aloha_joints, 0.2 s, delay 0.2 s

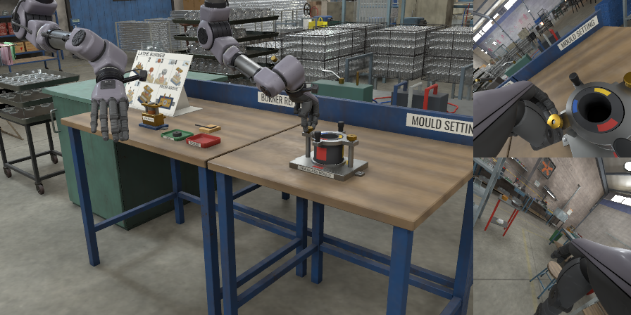R joints -42 12 130 150 45 -130, 282 -264 242, 26 -14 -95, 87 -40 30, 96, tips 15 -12 123, 26 105 124, 5 106 125, -16 106 122, -40 102 103. L joints -17 1 88 -34 -85 115, 244 387 123, -1 0 -100, 30 -95 0, 23, tips 16 -28 124, 22 -66 125, 5 -66 125, -11 -40 66, -27 -38 59. Torso joints 727. Base. Camera 1282 -689 552, -75 57 -33, 61 79 -4
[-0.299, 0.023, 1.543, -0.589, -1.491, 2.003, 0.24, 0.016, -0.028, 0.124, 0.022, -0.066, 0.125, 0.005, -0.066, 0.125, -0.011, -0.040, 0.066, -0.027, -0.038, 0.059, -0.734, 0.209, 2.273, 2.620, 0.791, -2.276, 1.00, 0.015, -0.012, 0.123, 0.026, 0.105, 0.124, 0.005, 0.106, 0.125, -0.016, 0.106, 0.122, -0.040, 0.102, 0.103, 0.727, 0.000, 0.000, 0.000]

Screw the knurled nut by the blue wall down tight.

[-0.536, 0.106, 1.666, -0.620, -0.898, 1.421, 0.04, 0.020, -0.069, 0.103, 0.020, -0.043, 0.116, 0.005, -0.045, 0.115, -0.011, -0.040, 0.061, -0.027, -0.038, 0.056, -0.734, 0.206, 2.273, 2.620, 0.790, -2.278, 1.00, 0.015, -0.012, 0.123, 0.026, 0.105, 0.124, 0.005, 0.106, 0.125, -0.016, 0.106, 0.122, -0.040, 0.102, 0.103, 0.727, 0.000, 0.000, 0.000]
